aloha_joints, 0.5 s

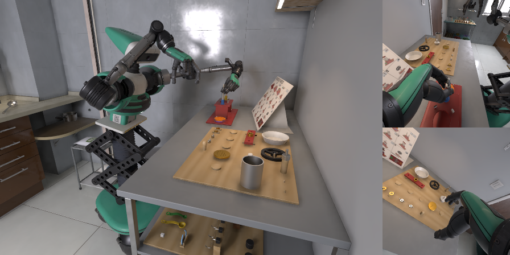R joints 116 62 -55 114 -98 104 -133, 476 -240 321, 5 0 -100, 100 0 5, 84, tips 15 -3 124, 24 97 126, 7 96 125, -10 40 66, -21 39 60. L joints 114 44 -95 44 146 -104 -38, 557 273 191, -56 -30 -77, -46 89 -1, 7, tips 20 -35 124, 20 -57 124, 4 -57 123, -10 -43 56, -22 -42 51. Torso joints 159. Base. Camera 767 -1090 447, -28 90 -35, 95 30 0
[1.991, 0.766, -1.650, 0.774, 2.553, -1.819, -0.665, 0.08, 0.020, -0.035, 0.124, 0.020, -0.057, 0.124, 0.004, -0.057, 0.123, -0.010, -0.043, 0.056, -0.022, -0.042, 0.051, 2.022, 1.078, -0.955, 1.986, -1.707, 1.824, -2.325, 0.88, 0.015, -0.003, 0.124, 0.024, 0.097, 0.126, 0.007, 0.096, 0.125, -0.010, 0.040, 0.066, -0.021, 0.039, 0.060, 0.159, 0.000, 0.000, 0.000]

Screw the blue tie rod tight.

[1.995, 0.748, -1.652, 0.738, 2.549, -1.841, -0.668, 0.23, 0.019, -0.025, 0.124, 0.019, -0.066, 0.125, 0.003, -0.065, 0.124, -0.010, -0.042, 0.058, -0.021, -0.042, 0.051, 1.838, 1.102, -1.058, 1.981, -1.882, 1.627, -2.361, 0.90, 0.015, -0.003, 0.124, 0.024, 0.097, 0.126, 0.007, 0.097, 0.125, -0.010, 0.040, 0.066, -0.021, 0.039, 0.060, 0.159, 0.000, 0.000, 0.001]
